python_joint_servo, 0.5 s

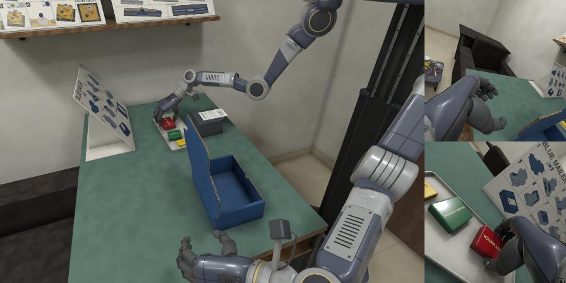R joints 33 38 14 50 26 -55 -67, 582 -508 827, 14 -16 -98, 98 16 12, 49, tips 16 16 124, 21 80 125, 4 80 125, -12 80 121, -27 77 110. L joints 18 47 13 34 62 -76 -21, 654 206 942, -4 -90 -43, -100 5 0, 48, tips 15 -15 124, 21 -78 126, 4 -78 125, -13 -79 121, -28 -81 109. Torso joints 645. Base. Camera 732 482 1387, -29 -77 -57, -93 37 -2
right.servo_j([0.574, 0.664, 0.248, 0.868, 0.449, -0.967, -1.177])
right.gripper.move(0.049)
right.move_thumb(0.016, 0.016, 0.124)
right.move_index(0.021, 0.080, 0.125)
right.move_middle(0.004, 0.080, 0.125)
right.move_ring(-0.012, 0.080, 0.121)
right.move_little(-0.027, 0.077, 0.110)
left.servo_j([0.322, 0.826, 0.225, 0.596, 1.087, -1.329, -0.366])
left.gripper.move(0.048)
left.move_thumb(0.015, -0.015, 0.124)
left.move_index(0.021, -0.078, 0.126)
left.move_middle(0.004, -0.078, 0.125)
left.move_ring(-0.013, -0.079, 0.121)
left.move_little(-0.028, -0.081, 0.109)
torso.move(0.645)
base.move(0.000, 0.000, 0.000)

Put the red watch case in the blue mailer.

right.servo_j([0.558, 0.616, 0.205, 1.153, 0.520, -1.292, -1.234])
right.gripper.move(0.035)
right.move_thumb(0.014, 0.032, 0.122)
right.move_index(0.021, 0.069, 0.124)
right.move_middle(0.004, 0.074, 0.124)
right.move_ring(-0.012, 0.077, 0.121)
right.move_little(-0.027, 0.075, 0.109)
left.move_little(-0.027, -0.081, 0.109)
